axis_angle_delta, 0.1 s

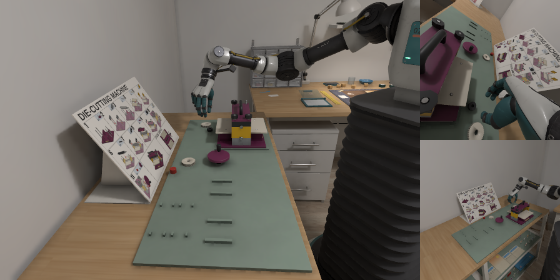R 481 -536 97, 0 0 -100, 79 61 0, 34, tips 15 23 124, 24 71 125, 6 72 125, -10 40 66, -21 39 60. Base. Camera 883 386 455, -37 -82 -44, -90 43 -4

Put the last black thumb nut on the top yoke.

position: -0.5 1.1 -1.6; rotation: 0.03 0.01 1.00 9.2; gripper: 3.4; thumb: 0.0 0.0 0.0; index: 0.0 0.0 0.0; middle: 0.0 0.0 0.0; ring: 0.0 0.0 0.0; little: 0.0 0.0 0.0
base: 0.0 0.0 0.0
